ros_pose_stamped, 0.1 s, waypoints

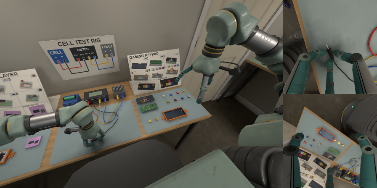R 335 -382 284, 0 0 -100, 0 100 0, 142, tips 0 -82 147, 71 41 147, -71 41 147. L 399 122 16, -2 9 -100, 94 34 1, 26, tips 0 21 147, 18 -11 147, -18 -10 146. Base. Camera 101 -32 588, 65 -26 -71, -37 -93 0
right_pose: {position: {x: 0.3350, y: -0.3815, z: 0.2843}, orientation: {x: 0.000, y: -1.000, z: -0.001, w: 0.001}}
right_gripper: {position: 0.1421}
right_thumb: {thumb_x: 0.0000, thumb_y: -0.0818, thumb_z: 0.1467}
right_index: {index_x: 0.0707, index_y: 0.0408, index_z: 0.1467}
right_middle: {middle_x: -0.0707, middle_y: 0.0408, middle_z: 0.1467}
left_pose: {position: {x: 0.3993, y: 0.1217, z: 0.0160}, orientation: {x: -0.574, y: -0.817, z: -0.030, w: 0.032}}
left_gripper: {position: 0.0256}
left_thumb: {thumb_x: 0.0000, thumb_y: 0.0207, thumb_z: 0.1466}
left_index: {index_x: 0.0184, index_y: -0.0107, index_z: 0.1469}
left_middle: {middle_x: -0.0176, middle_y: -0.0102, middle_z: 0.1463}
base: {forward: 0.0000, left: 0.0000, turn_left: 0.000}

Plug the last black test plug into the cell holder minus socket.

right_pose: {position: {x: 0.3352, y: -0.3818, z: 0.2842}, orientation: {x: 0.000, y: -1.000, z: -0.001, w: 0.000}}
left_pose: {position: {x: 0.3985, y: 0.1220, z: 0.0148}, orientation: {x: -0.574, y: -0.818, z: -0.030, w: 0.032}}
left_gripper: {position: 0.0259}
left_thumb: {thumb_x: 0.0000, thumb_y: 0.0208, thumb_z: 0.1466}
left_index: {index_x: 0.0181, index_y: -0.0099, index_z: 0.1472}
left_middle: {middle_x: -0.0171, middle_y: -0.0099, middle_z: 0.1469}
base: {forward: -0.0002, left: 0.0000, turn_left: 0.000}
